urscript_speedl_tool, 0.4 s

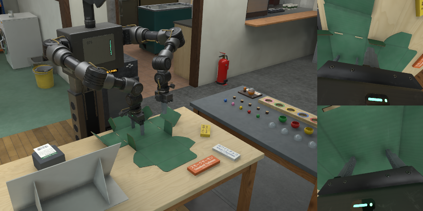R -122 901 1506, 6 100 5, -60 0 80, 88. L 34 787 1518, 5 100 -6, 60 -8 -80, 0. Base. Camera 916, 0 44 90, 100 0 0

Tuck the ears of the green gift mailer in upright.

speedl(in_tool([0.000, 0.000, 0.000, 0.00, 0.00, 0.00]), a=5) # right
rq_move(51) # right
speedl(in_tool([0.002, 0.173, 0.098, -0.14, 0.00, 0.00]), a=5) # left
rq_move(255) # left
set_base([0.000, 0.000, 0.000])
